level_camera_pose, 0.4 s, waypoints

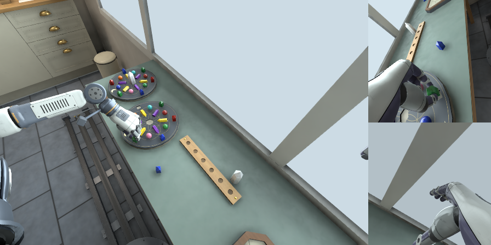R 338 236 155, 0 100 0, 81 0 59, 96, tips 15 -12 123, 21 106 124, 4 106 125, -13 107 122, -28 104 102. L -212 583 368, 7 100 -3, -91 7 40, 4, tips 15 -35 124, 16 -63 125, 7 -44 66, -10 -41 59, -22 -40 54. Camera 632, 0 79 61, 100 1 0
R584559289500600500581500559096t500500500i500500500m500500500r500500500l500500500 L447646342507600497409507540004t500500500i500500500m500500500r500500500l500500500

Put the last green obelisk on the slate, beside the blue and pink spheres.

R585559289 L446646342506600498408507539001t502493499i501506499
